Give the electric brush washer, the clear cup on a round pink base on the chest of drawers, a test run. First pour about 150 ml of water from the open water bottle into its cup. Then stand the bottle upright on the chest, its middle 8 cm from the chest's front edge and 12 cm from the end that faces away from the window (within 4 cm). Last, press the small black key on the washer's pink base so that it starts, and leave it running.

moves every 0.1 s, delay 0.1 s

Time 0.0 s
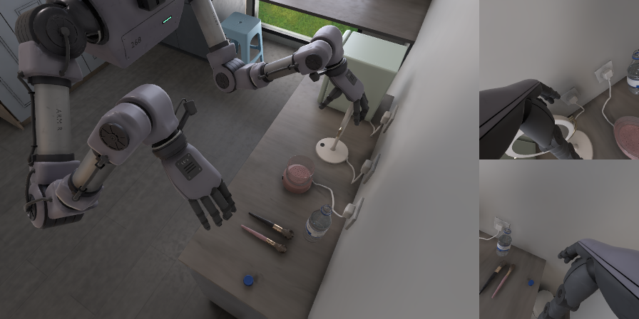C555 R486631321504600500574497432096t515488623i526605624m505606625r484606622l460602603e406633317 L580656406500600500414500550096t515512623i526395624m505394625r484394622l460398603e494648440

hold
R501502499502503499500t500503501i500497501m500496500r500496500l501497501 L500496500
R502504498506507497500t500505501i500495501m500495500r500495500l501497502 L500489499
R503507496512513494500m500495500r500495500 L499481499
R504510495516519491500t500503501m500499500r500497500 L499475498
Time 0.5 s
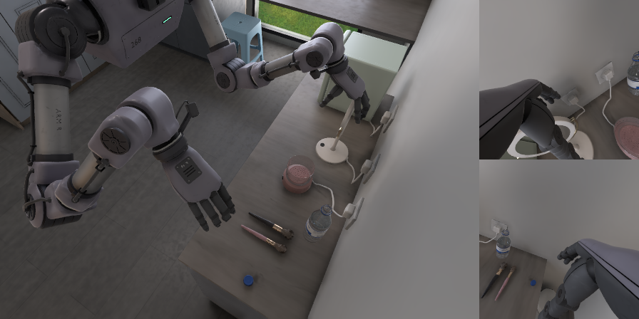C555 R487632321507600506569500427095t515492624i525601626m505602625r484602622l461599604e405633317 L580653406500600500414500550096t515512623i526395624m505394625r484394622l460398603e495648440

R504514493521524490500t500507501i500498500m500498500l500498501 L497473499
R505516493525527489500t500501500i500499500l500501500 L494473502
R505517492527530488500t500504501i500498501l500499501 L489475505
R505517492528531488500t500497499i500500499m500499500 L485479508
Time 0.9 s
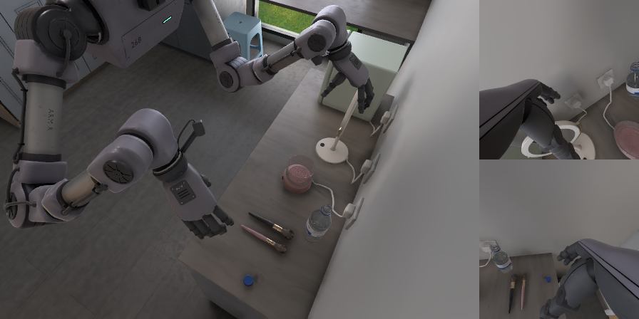C555 R490638319528591531539519410088t515496625i525599626m505600625r484600622l461599605e397631315 L578641406500600500413500550096t515512623i526395624m505394625r484394622l460398603e498644436

R504517492529531489500i500500499 L485484508
R503517492530531490500i500501499 L488488507
R502516493531531491500t500499500i500501500 L493493505
R502516494533531491500 L497497502
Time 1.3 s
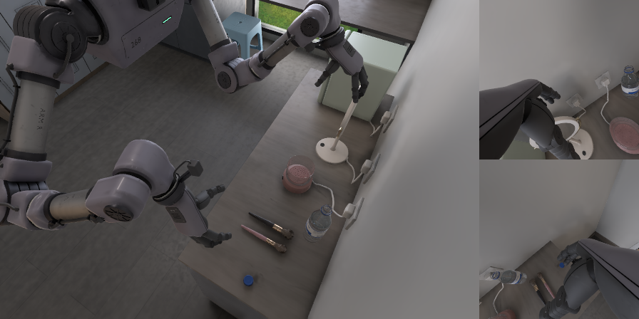C555 R493644316559566546504555416090t515494624i525599625m505600625r484600622l461597606e388628316 L572635409500600500414500550096t515512623i526395624m505394625r484394622l460398603e497643433

R501516494534531491500
R500515494534530492500
R499515494535530493500
R499514494536530493500
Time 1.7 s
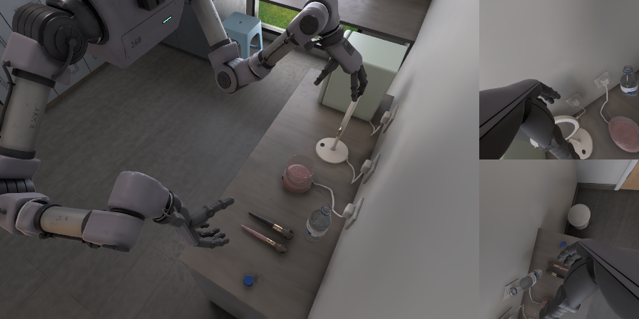C555 R494649313586535538483589458090t515494625i525599625m505600625r484600622l461597606e380626317 L572635409500600500414500550096t515512623i526395624m505394625r484394622l460398603e497642433

R498513494536529492500
R497512494537529492500
R496511493537528492500
R495510492538527492500
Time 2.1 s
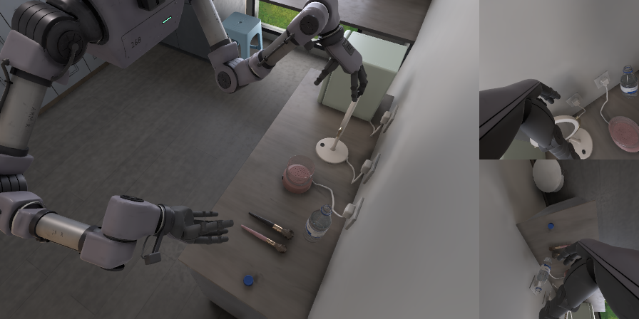C555 R494654309599511509488598518090t515494625i525599625m505599625r484600622l461597606e374627321 L572635409500600500414500550096t515512623i526395624m505394625r484394622l460398603e497642433

R493509492538526492500
R492508491538526492500
R491507490538525492500
R490507490539524491500
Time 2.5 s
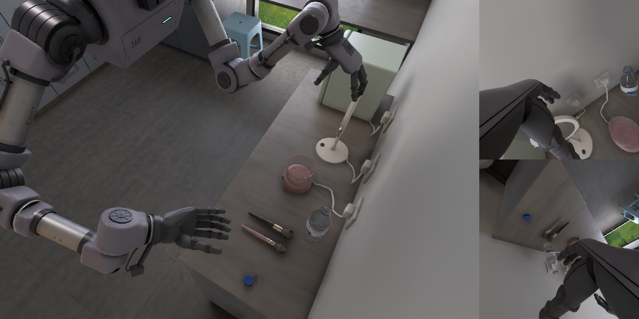C555 R491657304596505473516571568090t515494625i525599625m505599625r484600622l461597606e368629326 L572635409500600500414500550096t515512623i526395624m505394625r484394622l460398603e497642433

R489506490539523490500
R488506489540522490500
R487506488540520489500
R486507486541519488500 L500500500
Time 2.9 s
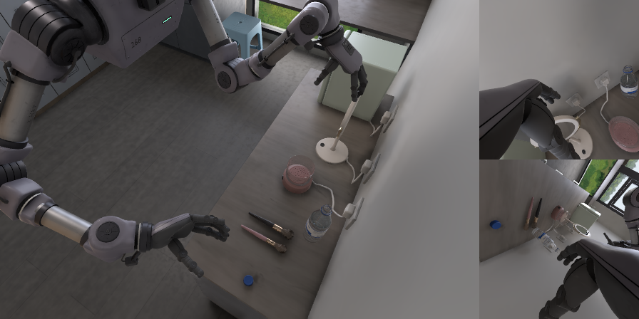C555 R485661298584517448549518585090t515494625i525599625m505599625r484600622l461597606e363633334 L572635409500600500414500550096t515512623i526395624m505394625r484394622l460398603e497642433

R486507486540517487500
R485507485541517485500
R485508485540516483500
R485509485540516481500
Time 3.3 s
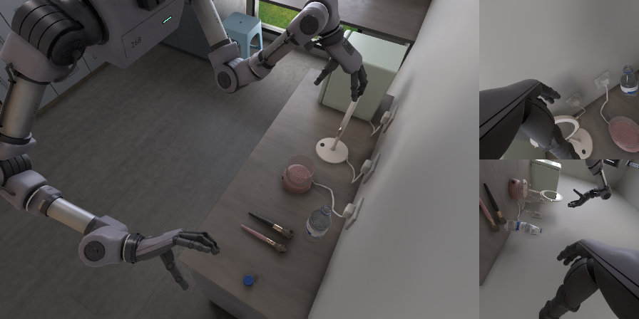C555 R478665292575536444566458562090t515494625i525599625m505599625r484600622l461597606e361637342 L572635409500600500414500550096t515512623i526395624m505394625r484394622l460398603e497643433

R486509486539515480500
R485509487539515479500
R485511487538516478500
R486512488536517477500
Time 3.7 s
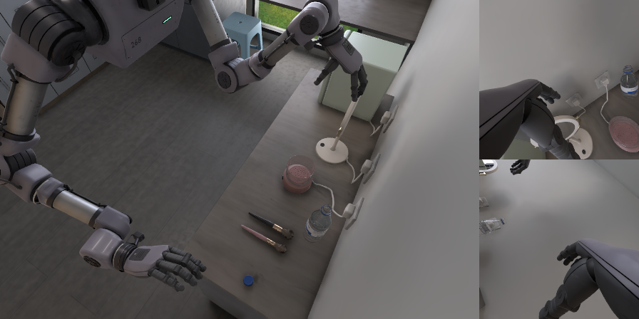C555 R472669286576545453556417510090t515494625i525599625m505599625r484600622l461597606e359640348 L572635409500600500414500550096t515512623i526395624m505394625r484394622l460398603e497643433

R486513489536518476500
R486513489535518477500
R486514489535520477500
R486515490535521477500
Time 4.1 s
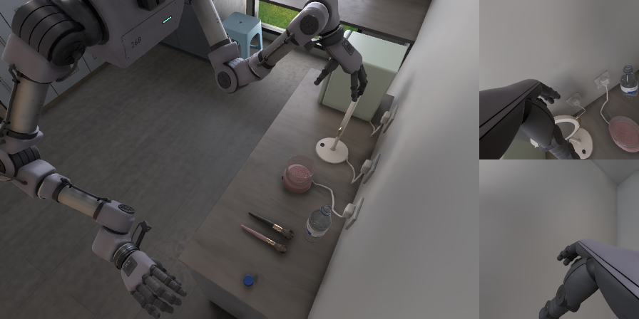C555 R465675281579543457520415452090t515494625i525599625m505599625r484600622l461597606e359642352 L572635409500600500414500550096t515512623i526395624m505394625r484394622l460398603e497643433

R487515491533522479500
R487516490533524481500
R488517491532525482500
R488518493532526484500
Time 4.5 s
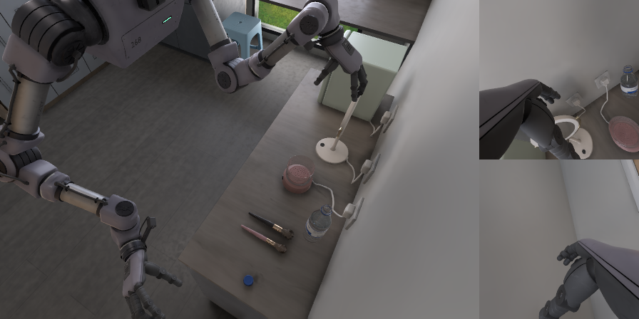C555 R460682277577541451474449418090t515494625i525599625m505599625r484600622l461597606e360642351 L572635409500600500414500550096t515512623i526395624m505394625r484394622l460398603e497642433

R489517496530525487500
R490513497525523491500
R492509498519519494500
R493506499515514497500
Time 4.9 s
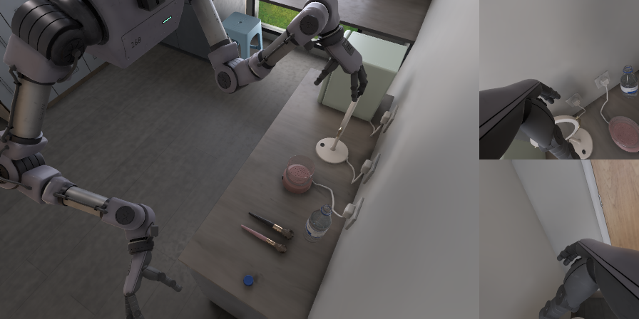C555 R454689275566549443439490421090t515494625i525599625m505599625r484600622l461597606e364643346 L572635409500600500414500550096t515512623i526395624m505394625r484394622l460398603e497642433

R496503500509508498500
hold
R500501500501501500500
hold
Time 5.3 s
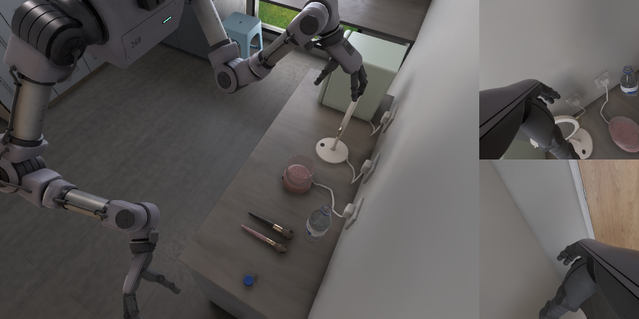C555 R453690275561554442431500428090t515494625i525599625m505599625r484600622l461597606e366642343 L572635409500600500414500550096t515512623i526395624m505394625r484394622l460398603e497642433

hold
B500501504
B499504514
B498507527
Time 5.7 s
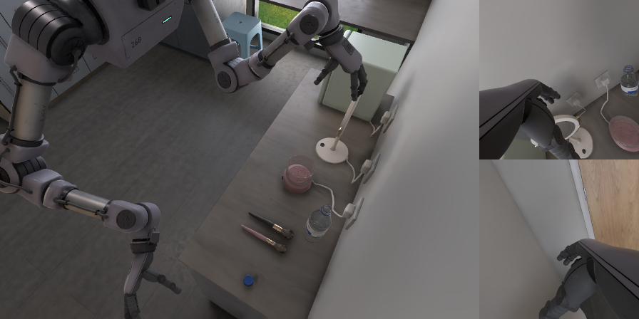C555 R454690275561554442431500427090t515494625i525599625m505600625r484600622l461597606e367642343 L572635411500600500413500549096t515512623i526395624m505394625r484394622l460398603e497642433

B498511541
B497514553
R501500501 B496516562
B496517569
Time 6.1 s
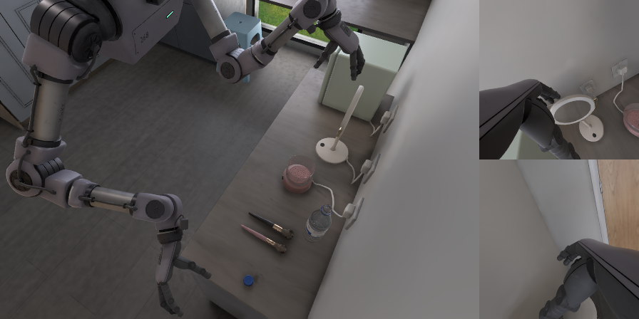C555 R477690285568554451441500419090t515494625i525599625m505599625r484600622l461597606e379642341 L576635435500600500407500538096t515512623i526395624m505394625r484394622l460398603e498643446

B496518574
B495519574
B495519574
B495518570
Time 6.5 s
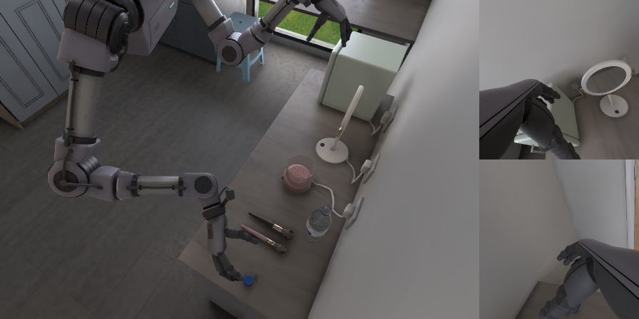C555 R510690307577554467460500408090t515494625i525599625m505599625r484600622l461597606e403642341 L575635475500600500401500517096t515512623i526395624m505394625r484394622l460398603e496643468

B496516565
B497514554
B498511544
B498508531
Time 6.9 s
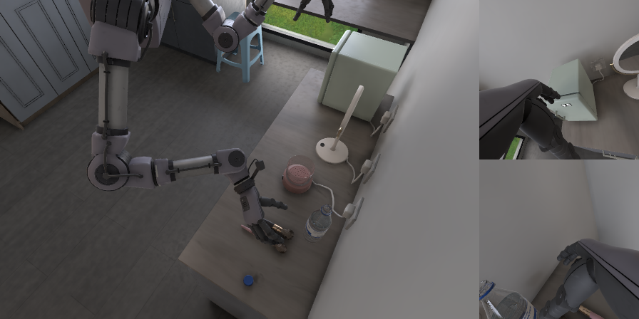C555 R534690332582554481477500403090t515494625i525599625m505599625r484600622l461597606e423642345 L567635508500600500400500498096t515512623i526395624m505394625r484394622l460398603e491643488

B499504518
hold
hold
hold
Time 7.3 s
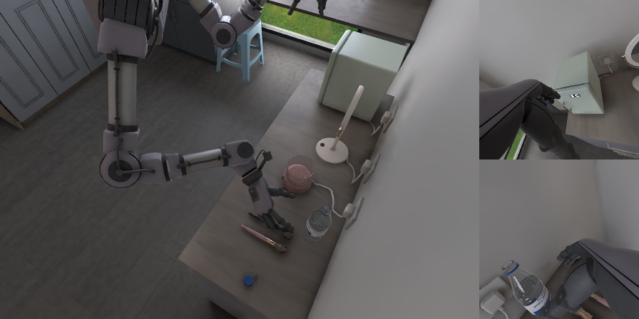C555 R539690338583554485482500402090t515494625i525599625m505599625r484600622l461597606e430642347 L564635516500600500400500494096t515512623i526395624m505394625r484394622l460398603e488643494

hold
hold
hold
R508504499
